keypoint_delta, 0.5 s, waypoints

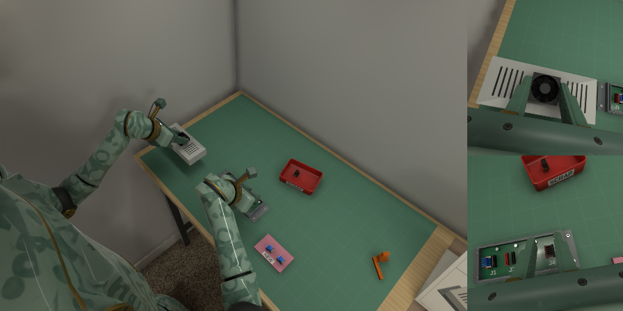R 33 764 465, 48 76 43, 68 -1 -73, 26. L -201 727 669, 49 75 44, 68 -1 -74, 39. Base. Camera 832, -2 78 63, 100 3 0

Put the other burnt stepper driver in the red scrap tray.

R496529499501501497500500496 L500500500493500507507499493 B500500500
